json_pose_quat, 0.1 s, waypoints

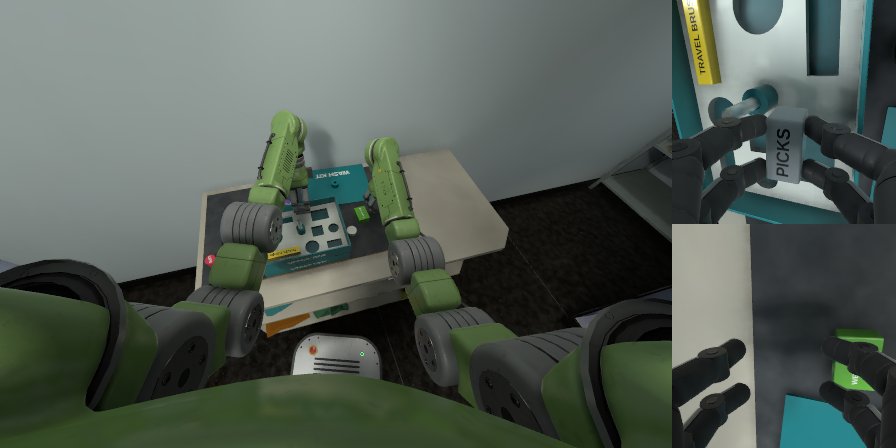R 619 -133 113, 7 -18 -98, -36 91 -19, 53, tips 18 -34 147, 18 35 147, -18 35 147, -18 -34 146. L 546 152 166, -33 -7 -94, 92 22 -34, 22, tips 18 20 146, 18 -18 146, -18 -18 146, -18 20 146. Base. Camera 104 5 785, 52 4 -85, 7 -100 0
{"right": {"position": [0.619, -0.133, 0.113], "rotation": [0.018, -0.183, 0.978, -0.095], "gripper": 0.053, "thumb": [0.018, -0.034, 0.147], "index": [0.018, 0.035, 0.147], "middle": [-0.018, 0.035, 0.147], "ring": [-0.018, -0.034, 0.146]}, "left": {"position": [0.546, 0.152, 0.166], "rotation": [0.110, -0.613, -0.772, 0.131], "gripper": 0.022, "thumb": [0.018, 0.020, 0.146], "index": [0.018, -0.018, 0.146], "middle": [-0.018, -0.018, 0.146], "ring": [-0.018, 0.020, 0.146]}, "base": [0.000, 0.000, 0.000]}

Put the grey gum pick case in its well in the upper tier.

{"right": {"position": [0.618, -0.132, 0.113], "rotation": [0.015, -0.190, 0.977, -0.094], "thumb": [0.018, -0.035, 0.147], "index": [0.018, 0.034, 0.147], "ring": [-0.018, -0.035, 0.146]}, "left": {"position": [0.510, 0.088, 0.157], "rotation": [0.103, -0.595, -0.786, 0.134], "gripper": 0.008, "thumb": [0.018, 0.011, 0.142], "index": [0.018, -0.006, 0.142], "middle": [-0.018, -0.005, 0.141], "ring": [-0.018, 0.006, 0.141]}, "base": [0.000, 0.000, -0.001]}
